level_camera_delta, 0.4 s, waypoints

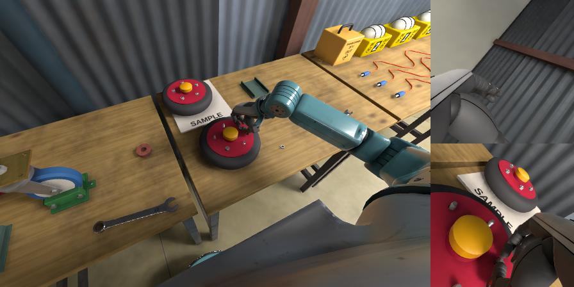R 93 481 416, 0 100 -1, -57 1 82, 2, tips 18 34 105, 19 60 106, 6 43 73. L -552 -96 72, -34 -2 94, 90 26 34, 96, tips 15 12 123, 21 -106 124, 4 -106 125. Base. Head -25 54. Camera 535, 0 81 59, 100 0 0

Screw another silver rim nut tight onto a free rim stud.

R499500500500468500501t499499502i499499502m500500501 L500500499500500500500 B500499500
